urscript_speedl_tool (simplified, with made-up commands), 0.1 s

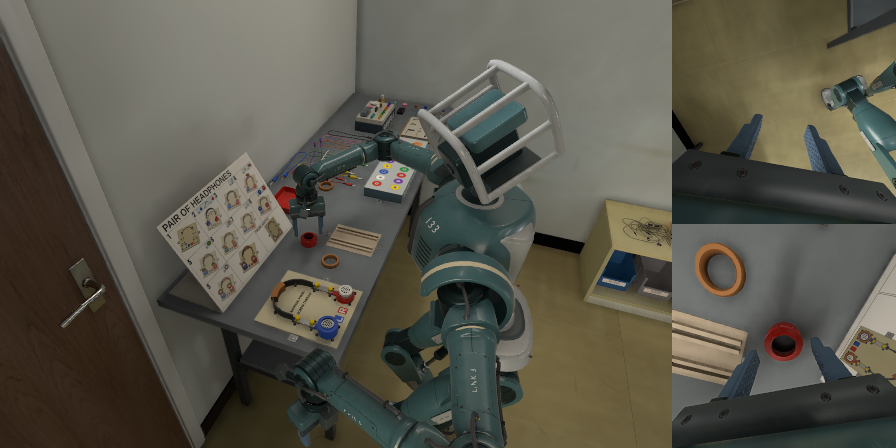R -94 899 1089, 0 100 0, -99 0 -17, 69. L -40 883 429, -1 100 0, 74 1 67, 57. Base. Camera 950, 0 62 78, 100 0 0

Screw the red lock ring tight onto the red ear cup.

right: speedl(in_tool([0.001, 0.000, 0.019, 0.00, 0.00, 0.00]), a=5)
right: rq_move(95)
left: speedl(in_tool([0.000, 0.000, 0.000, 0.00, 0.00, 0.00]), a=5)
left: rq_move(123)
set_base([0.000, 0.000, 0.00])
